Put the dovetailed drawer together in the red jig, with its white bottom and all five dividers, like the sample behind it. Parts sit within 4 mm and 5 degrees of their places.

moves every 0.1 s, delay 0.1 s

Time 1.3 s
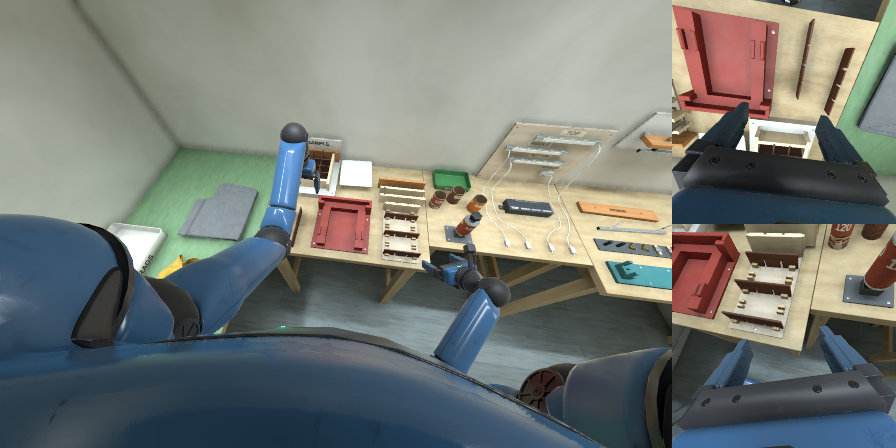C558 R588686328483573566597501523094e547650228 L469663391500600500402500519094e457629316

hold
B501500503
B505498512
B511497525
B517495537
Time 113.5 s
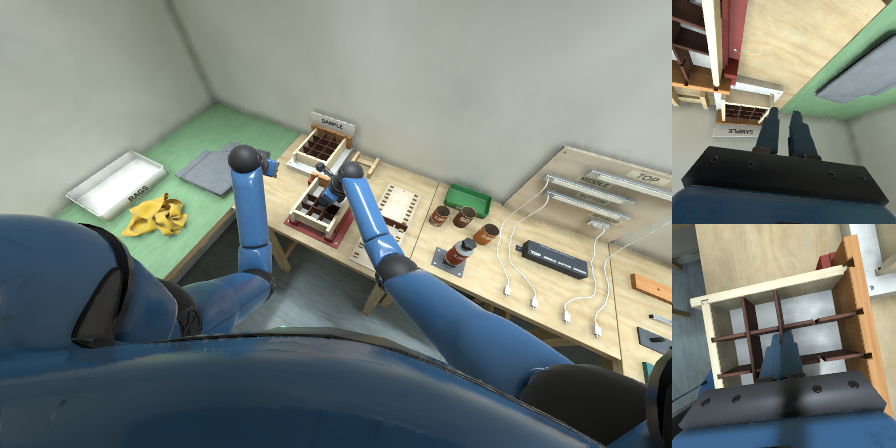C558 R485674384459588522548500588004e535627295 L441641395497576564403481518018e446644293

hold
hold
hold
hold
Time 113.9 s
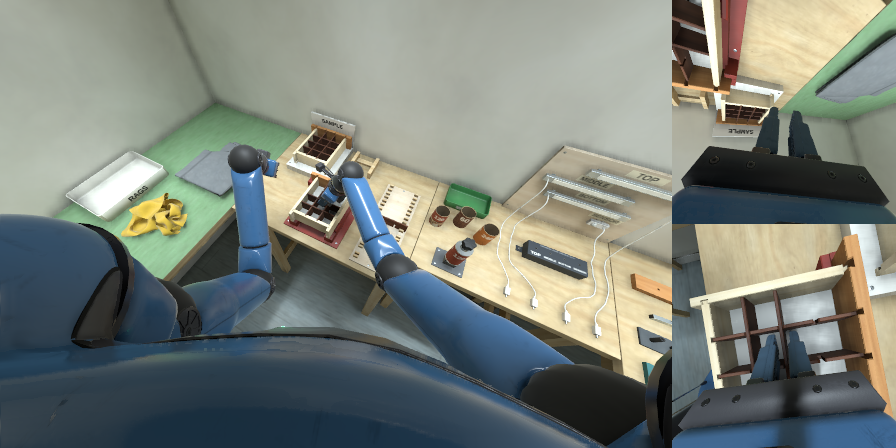C558 R485674384459588522548500588018e535627295 L441641395497576564403481518018e446644293

hold
R500495500
R500486500
R503475499
R508463498
R520465495
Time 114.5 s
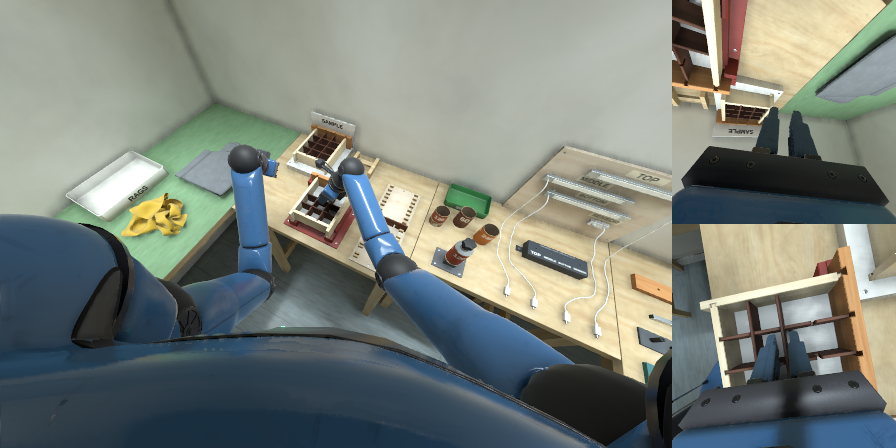C558 R486668384459588523548500588018e535627295 L441641395497576564403481518018e446644293

R537479491500499500500
R551495488
R558505486
R562511485499500500503
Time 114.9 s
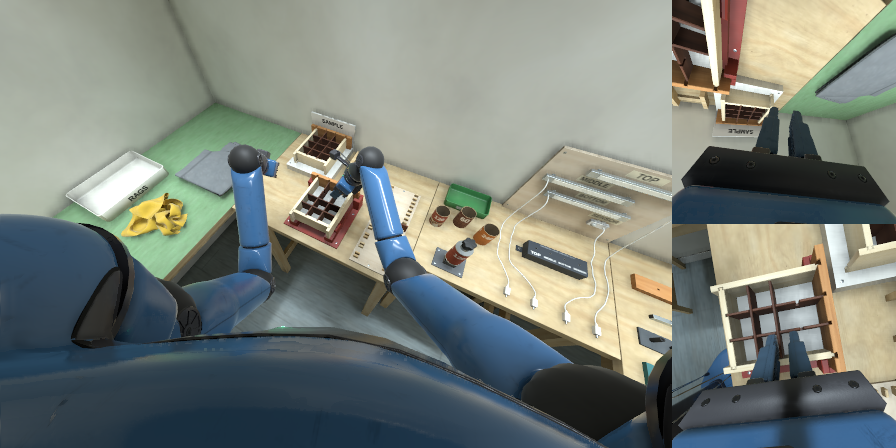C558 R501658381459588523547500588018e542631293 L441641395497576564403481518018e446644293

R561512485
R561511486500499499500
R561511486
R556513486
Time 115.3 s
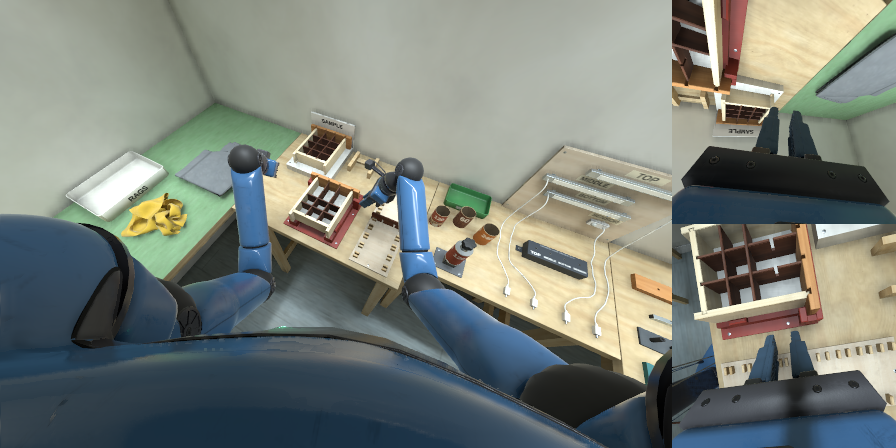C558 R528663374459588522547500588021e553637286 L441641395497576564403481518018e446644293

R548516488
R534520492
R516522496
R504518499
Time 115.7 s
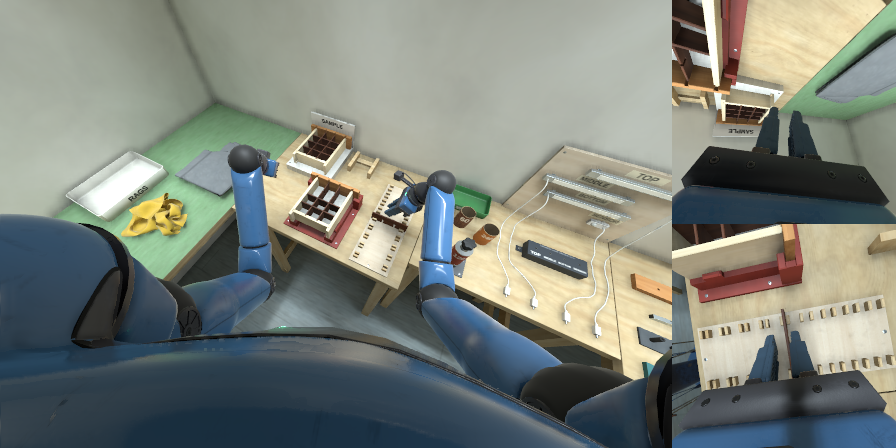C558 R548670369459588522547500588021e561640280 L441641395497576564403481518018e446644293

R500509500
R500503500
hold
R500500500
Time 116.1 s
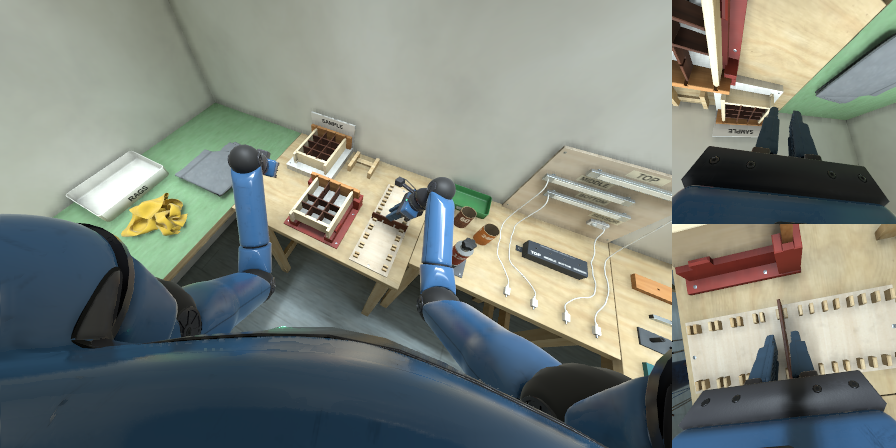C558 R550675369459588522547500589021e561640279 L441641395497576564403481518018e446644293

hold
hold
R500503500
R500507500
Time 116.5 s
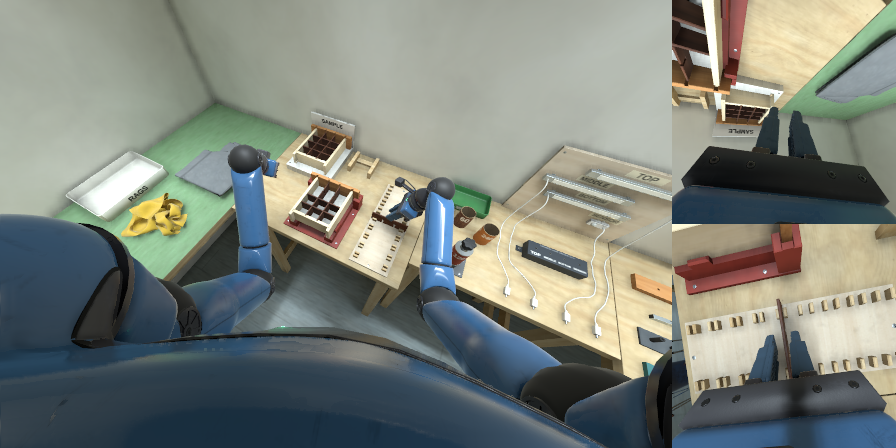C558 R550675369459588522547500588021e561640279 L441641395497576564403481518018e446644293

R500513499500500501500
R500517499
R500515499
R500510500500500500479
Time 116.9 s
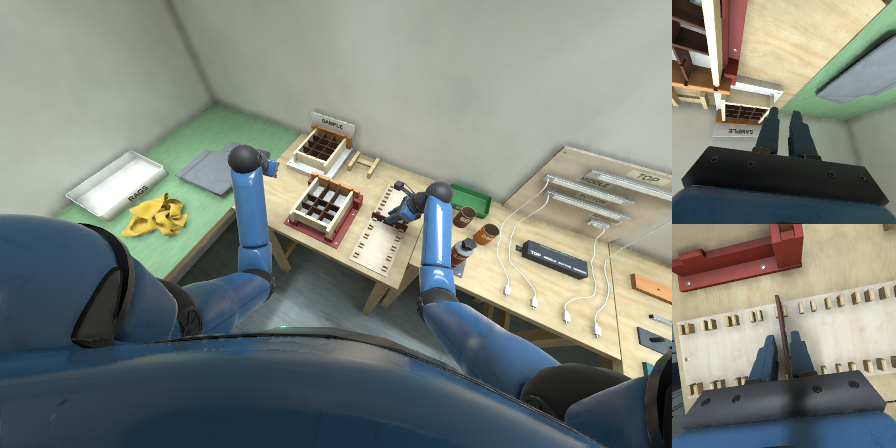C558 R550681369458588522547500589021e561641278 L441641395497576564403481518018e446644293

hold
R500501500
hold
hold
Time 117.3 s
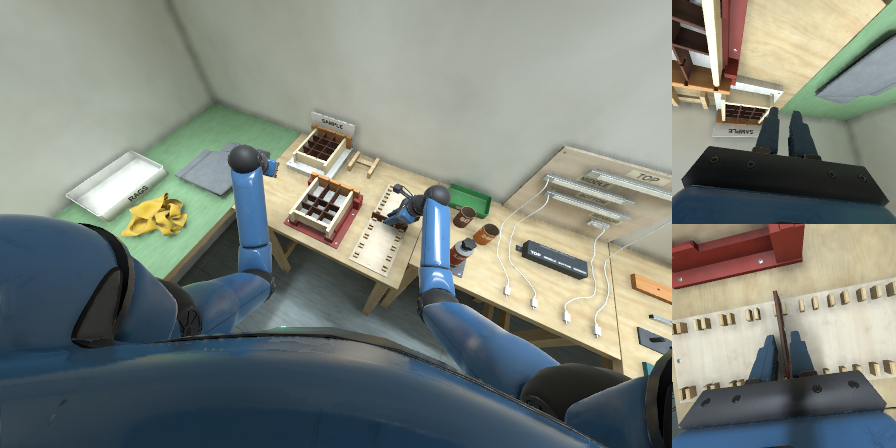C558 R550683369458588522547500589017e561641278 L441641395497576564403481518018e446644293

hold
R500499500
R499493500
R499484500
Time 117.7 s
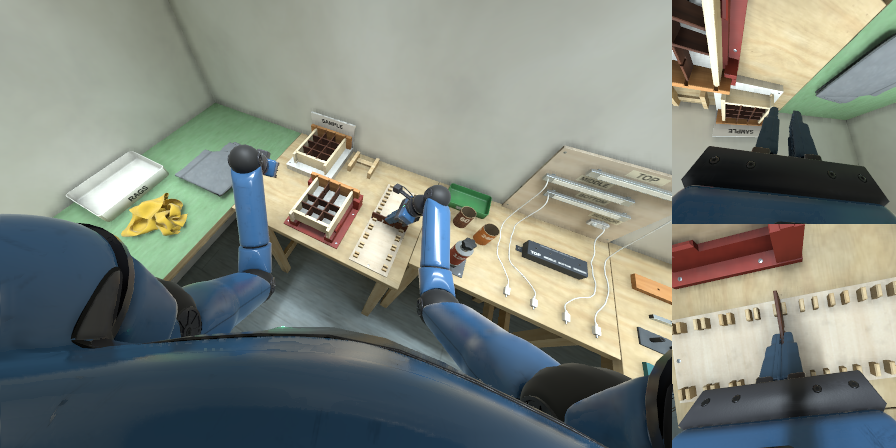C558 R550683369458588522547500589004e561641278 L441641395497576564403481518018e446644293

R498471501
R494460502
R484454506
R473456511500500501500
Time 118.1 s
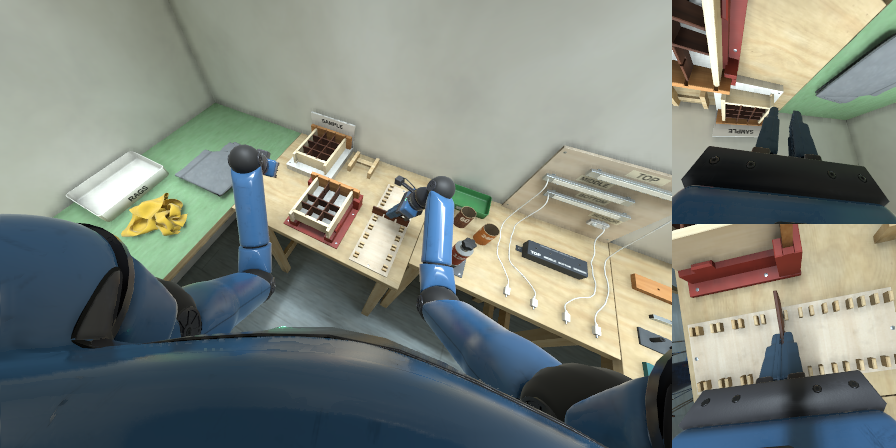C558 R548672370458588522547500588004e561640280 L441641395497576564403481518018e446644293

R461467516
R452479520501500501500
R449488522
R448492522501501502500
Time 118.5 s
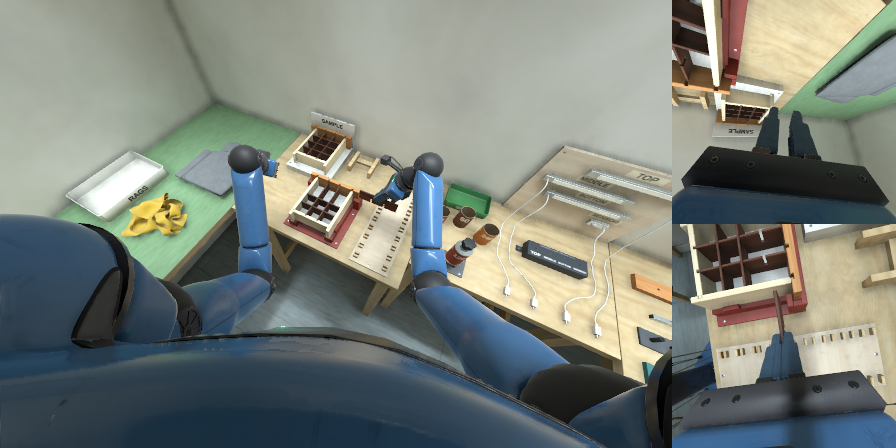C558 R532657376457588522547500588004e555635289 L441641395497576564403481518018e446644293

R447493522
R448494521
R449494521501500501500
R452495520501500502500
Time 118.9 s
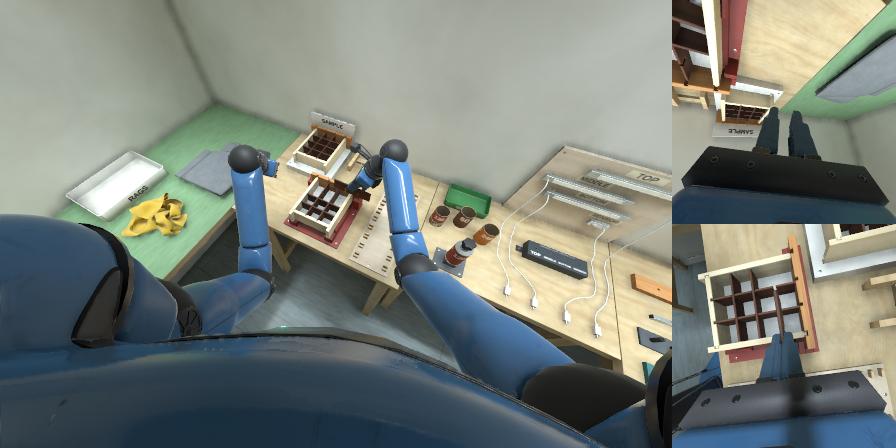C558 R509654386456587523547500588004e545628297 L441641395497576564403481518018e446644293

R461502516
R473510512501501501500
R486516506
R496516502
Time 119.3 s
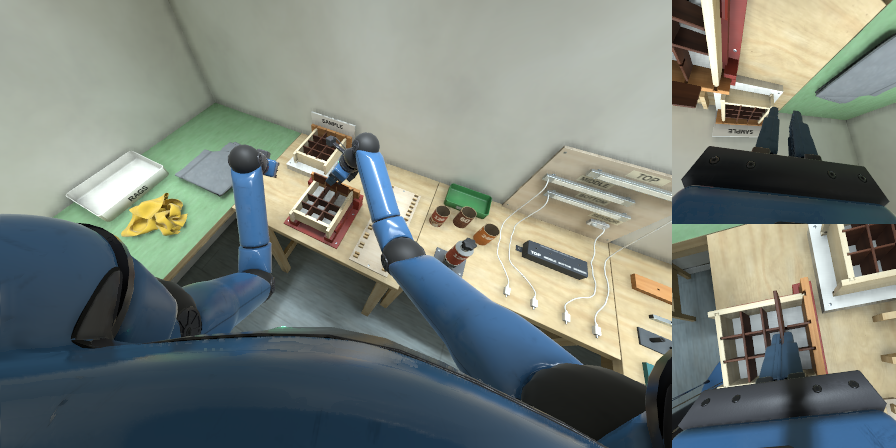C558 R492655393455586524548501588004e538620303 L441641395497576564403481518018e446644293

R501512500
R501505500
hold
hold
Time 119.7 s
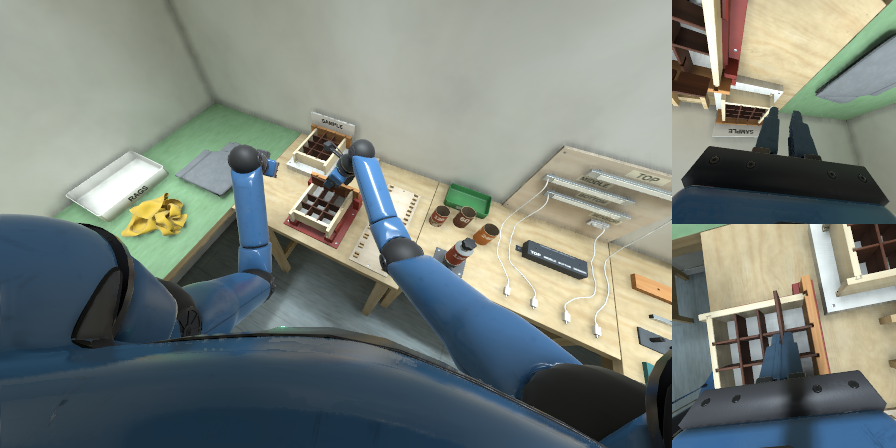C558 R490660394455586524548500588004e537621303 L441641395497576564403481518018e446644293

hold
R501500500
R501501500501500500500
R501502500
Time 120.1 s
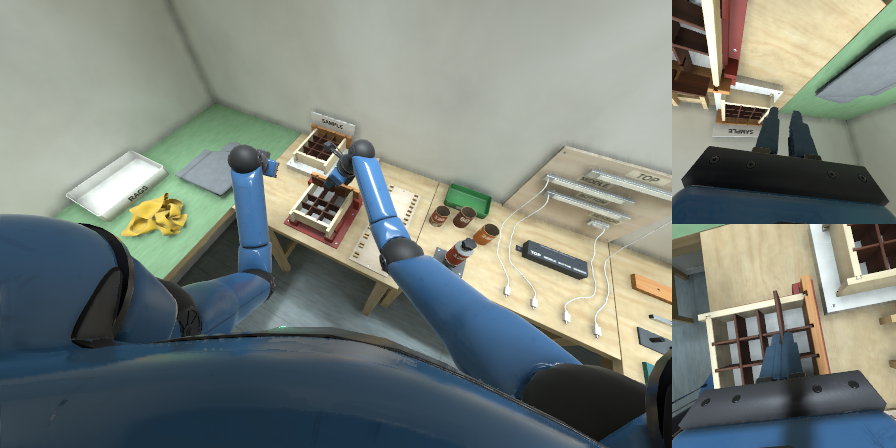C558 R491660394455586524548500588004e537621303 L441641395497576564403481518018e446644293

R500503499
R500503499
R500504500
R500503500
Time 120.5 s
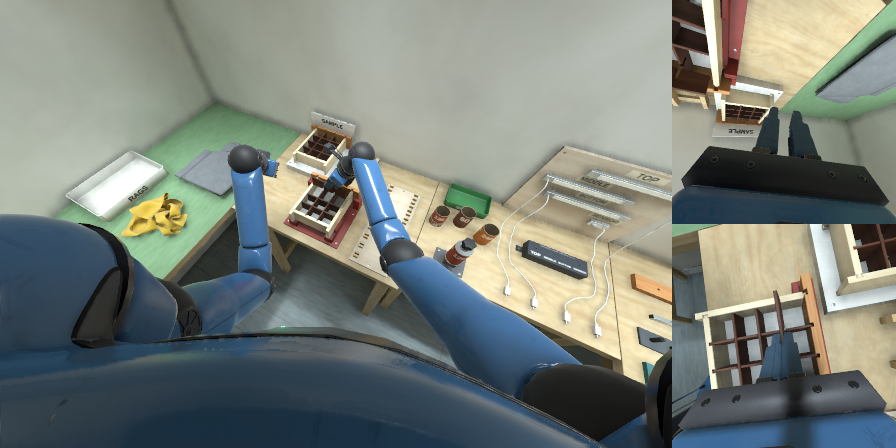C558 R491662394455586525548500588004e537621302 L441641395497576564403481518018e446644293

R501501499
R501501499
R500503500499500498500
R499504500498500497500
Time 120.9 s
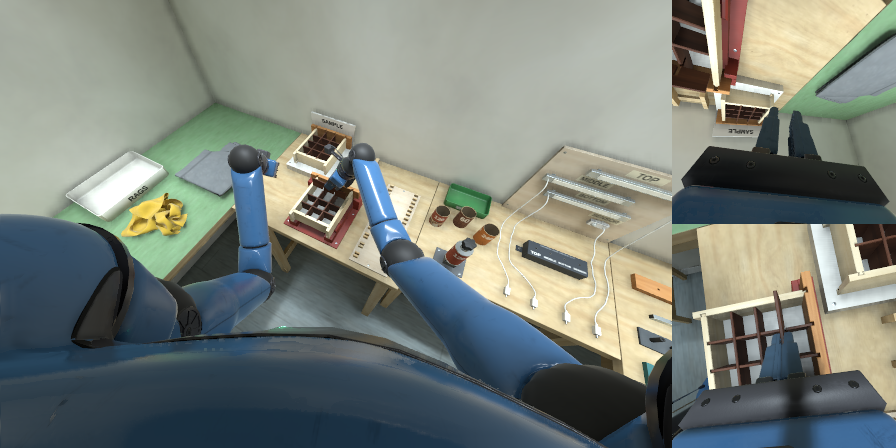C558 R491663394455586525548500588004e537622302 L441641395497576564403481518018e446644293

R499503500498500497500
R499504500499500498500
R500505500
R500505500
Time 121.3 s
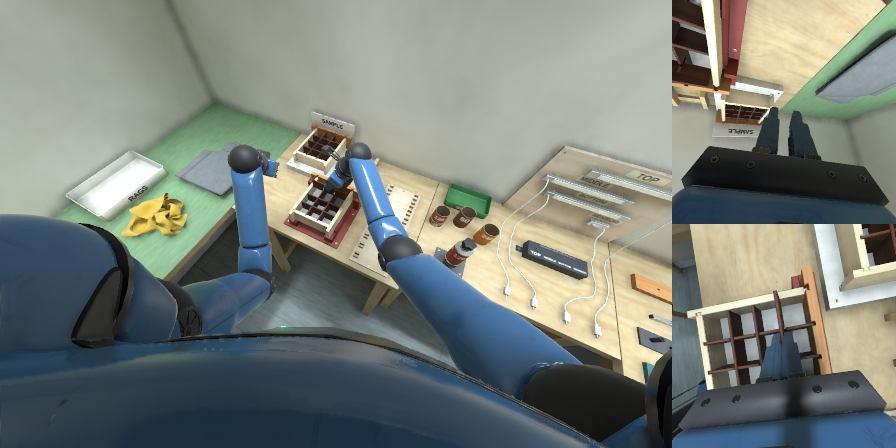C558 R491665394458588523548500588004e536620303 L441641395497576564403481518018e446644293

R501505500
R500505500
R500505500
R500504500
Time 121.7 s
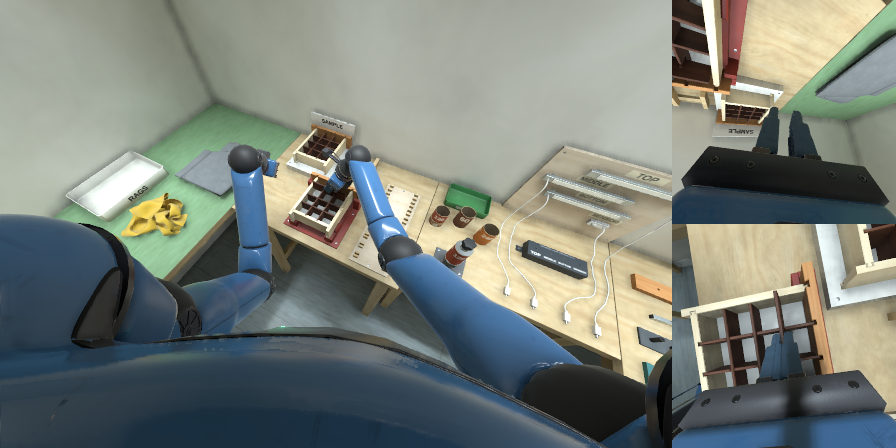C558 R490667394458588523548500588004e536620303 L441641395497576564403481518018e446644293

R500504500
R500505499
R500505499
R500506500
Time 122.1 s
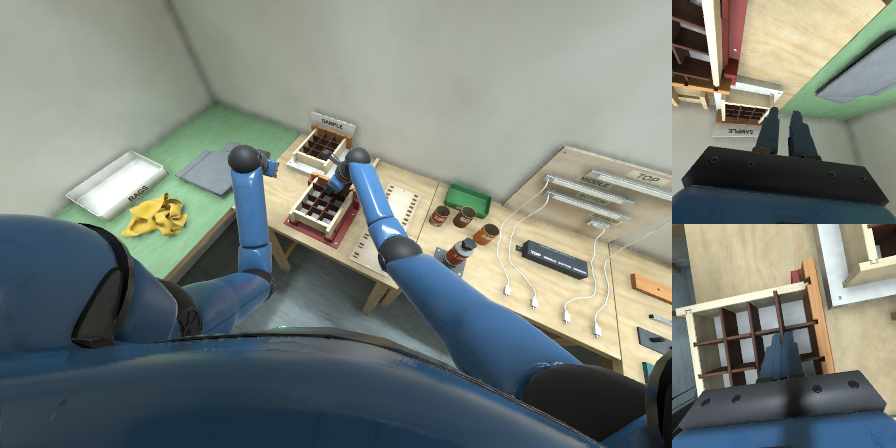C558 R491669394458588523548500588004e536620303 L441641395497576564403481518018e446644293

R500505500
R500504500
R501505499
R501505499
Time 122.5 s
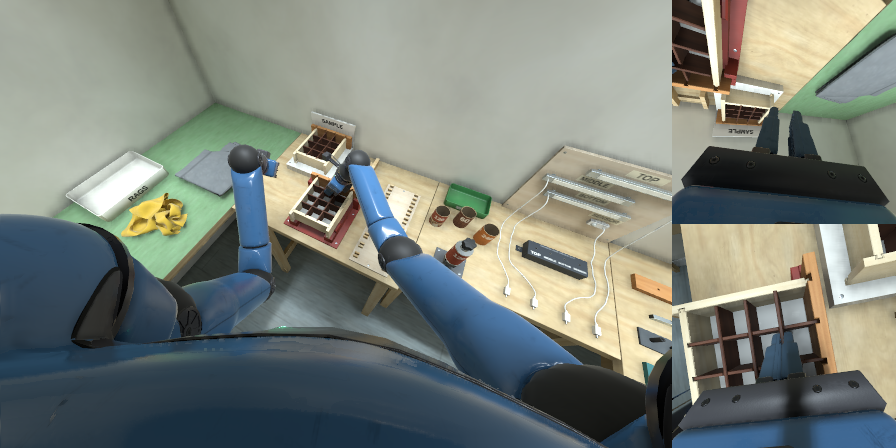C558 R491672394458588523548500588004e536620303 L441641395497576564403481518018e446644293

R500505500
R500503500
hold
hold
R500500500500500500514
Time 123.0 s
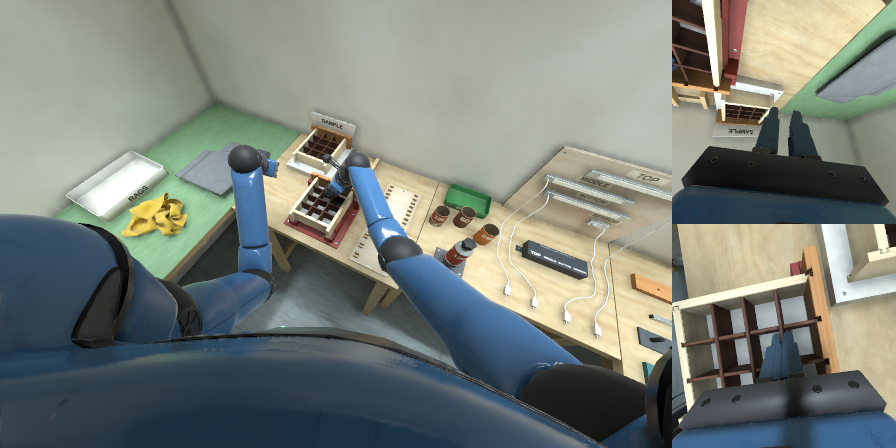C558 R491674394458588523548500588004e536620303 L441641395497576564403481518018e446644293

hold
hold
hold
hold
hold
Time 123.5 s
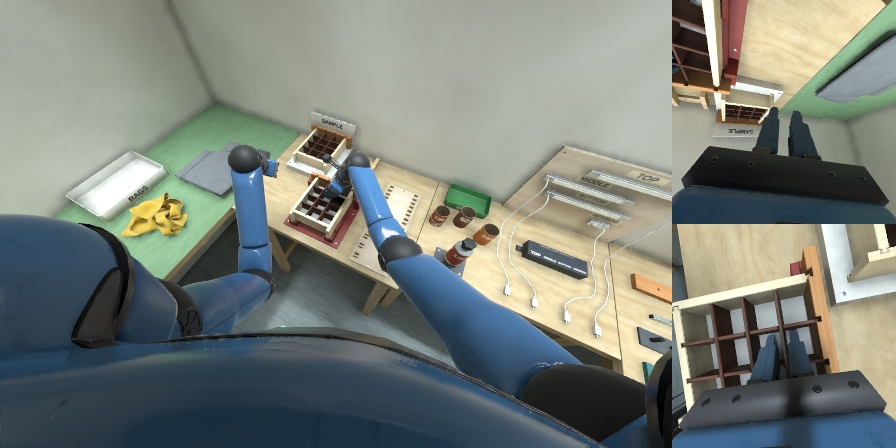C558 R491674394458588523548500588018e536620303 L441641395497576564403481518018e446644293

R500496499
R500489499
R501477498500500500503
R502464493
R506458483500500500511
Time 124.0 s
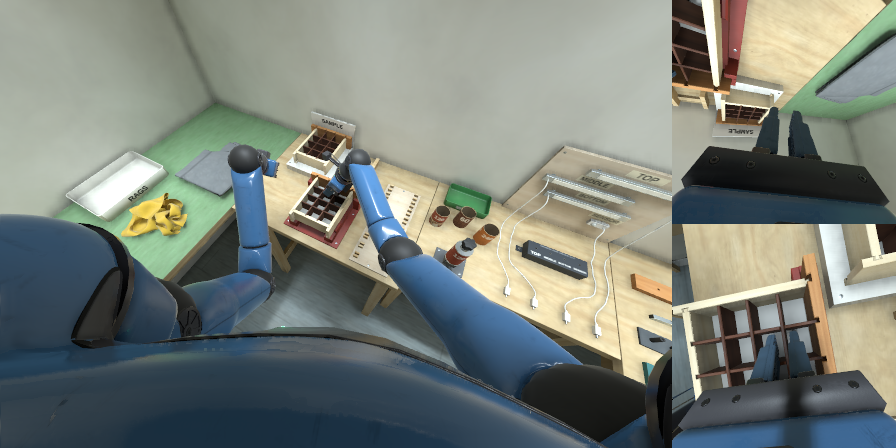C558 R491668394458588523548500588018e536620303 L441641395497576564403481518018e446644293

R511457471
R514461464500500500519
R514464463
R511472469499499500503
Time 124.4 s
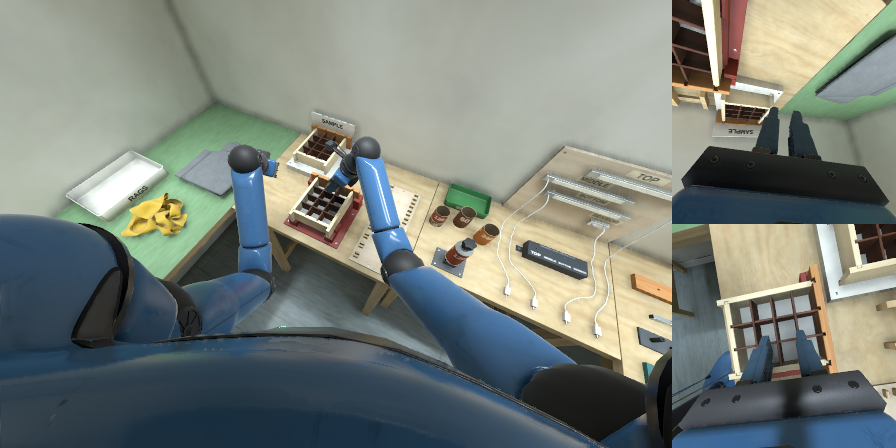C558 R495650383458588524548499588037e538627296 L441641395497577564403481518018e446644293

R507482479
R504490489
hold
hold
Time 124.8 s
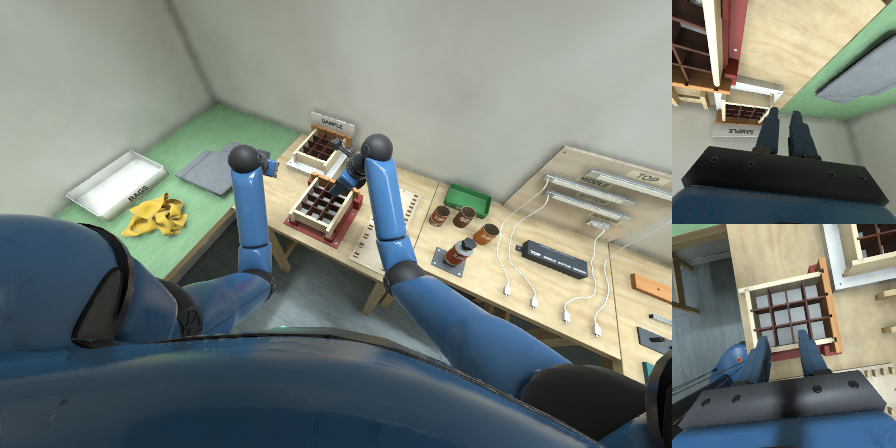C558 R499641373458588523548499588040e540631293 L441641395497576564403481518018e446644293

hold
hold
hold
hold
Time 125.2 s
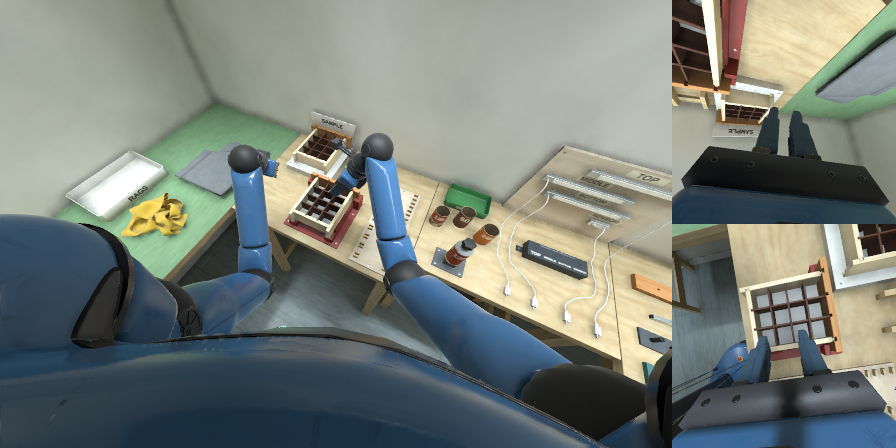C558 R499641373458588523547500588040e540630293 L441641395497576564403481518018e446644293

hold
hold
hold
hold
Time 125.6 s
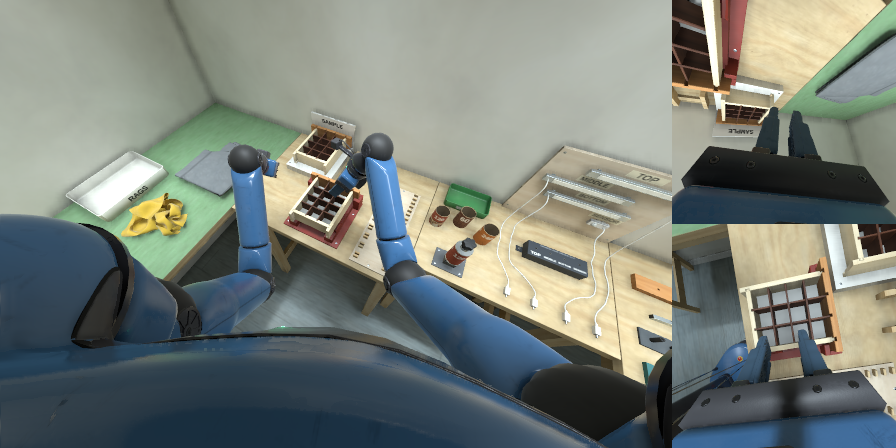C558 R499641373458588523547500588040e540630293 L441641395497576564403481518018e446644293

hold
hold
hold
hold
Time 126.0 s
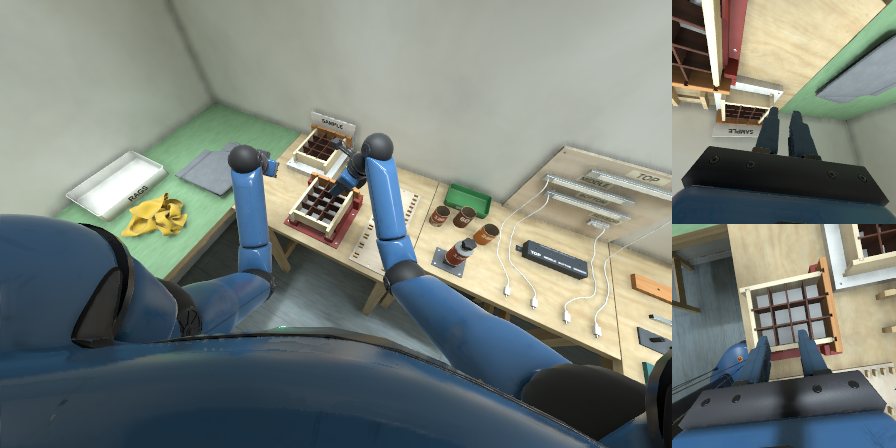C558 R499641373458588523547500588040e540630293 L441641395497576564403481518018e446644293

done
